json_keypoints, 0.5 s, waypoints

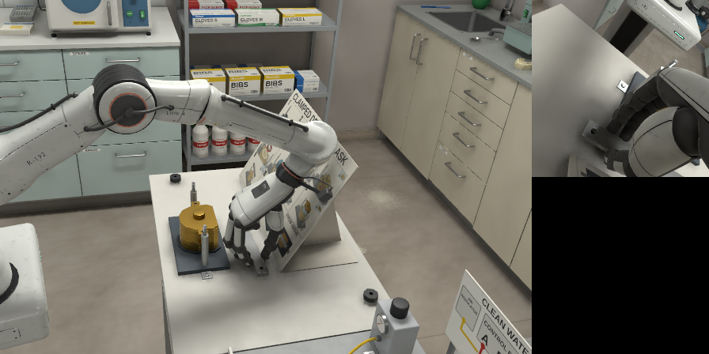R 637 -30 22, 5 0 -100, -99 13 -5, 20, tips 20 45 177, 34 86 178, 9 87 178, -14 57 86, -30 57 77. Base. Camera 225 -909 824, 37 77 -52, 91 -40 6
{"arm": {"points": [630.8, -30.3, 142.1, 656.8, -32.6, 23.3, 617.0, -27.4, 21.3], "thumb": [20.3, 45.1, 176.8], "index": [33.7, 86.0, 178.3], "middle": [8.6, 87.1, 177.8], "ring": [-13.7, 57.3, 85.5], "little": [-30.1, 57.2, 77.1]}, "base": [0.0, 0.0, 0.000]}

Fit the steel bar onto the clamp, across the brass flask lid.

{"arm": {"points": [605.3, -84.4, 139.3, 623.7, -85.9, 20.1, 598.6, -82.6, 18.9], "thumb": [22.9, 63.2, 171.6], "index": [32.9, 78.4, 176.3], "middle": [8.3, 80.7, 175.2], "ring": [-14.7, 58.5, 80.9], "little": [-30.2, 58.4, 73.5]}, "base": [-0.2, -0.3, 0.000]}
